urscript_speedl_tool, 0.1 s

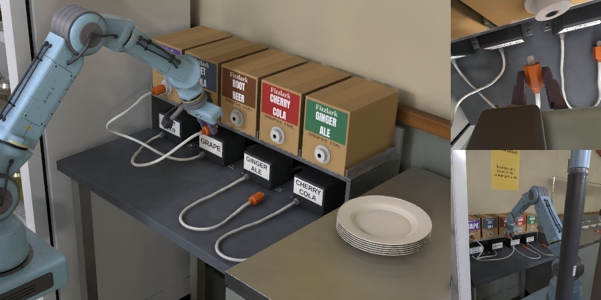R -39 841 1831, 31 90 30, 69 0 -72, 24. Base. Camera 992, 1 45 90, 100 -2 0

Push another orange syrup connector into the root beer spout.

speedl(in_tool([0.000, 0.000, 0.000, 0.00, 0.00, 0.00]), a=5)
rq_move(255)
set_base([0.000, 0.000, 0.00])
